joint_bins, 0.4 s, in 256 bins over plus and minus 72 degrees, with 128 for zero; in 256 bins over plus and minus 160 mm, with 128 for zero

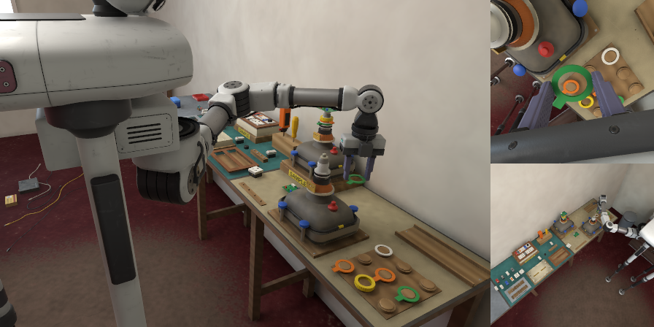R joints -49 101 87 92 79 93 75, 784 19 1017, 0 0 -100, 88 -47 0, 49. Torso joints 662. Base. Camera 92 -627 1470, 41 80 -43, 89 -45 2

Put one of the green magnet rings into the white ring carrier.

111 134 120 127 122 135 134 88 128 128 128 128
